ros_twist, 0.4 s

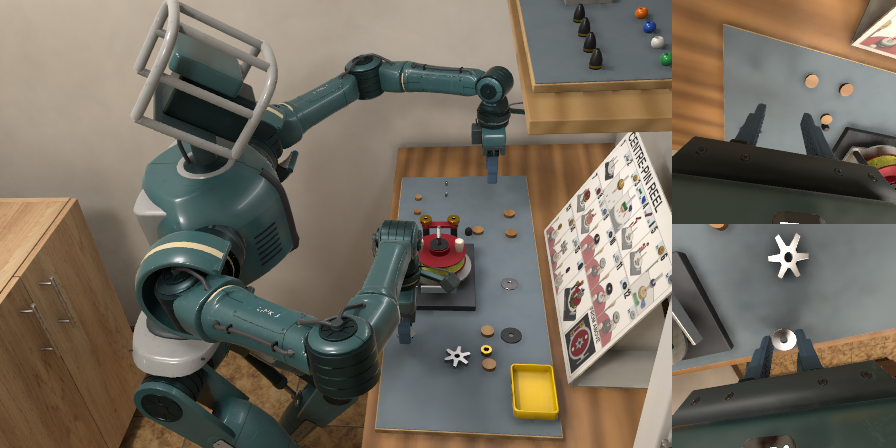R 363 -95 60, 0 0 -100, -1 -100 0, 32. L 532 347 104, -1 -1 -100, 0 -100 1, 50. Base. Camera 452 -965 976, -17 78 -60, 99 13 -11

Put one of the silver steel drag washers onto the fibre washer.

right_twist: {linear: {x: 0.038, y: 0.122, z: 0.145}, angular: {x: 0.00, y: 0.00, z: 0.00}}
right_gripper: {position: 0.023}
left_twist: {linear: {x: 0.000, y: 0.000, z: 0.000}, angular: {x: 0.00, y: 0.00, z: 0.00}}
left_gripper: {position: 0.049}
cmd_vel: {linear: {x: 0.000, y: 0.000}, angular: {z: 0.000}}
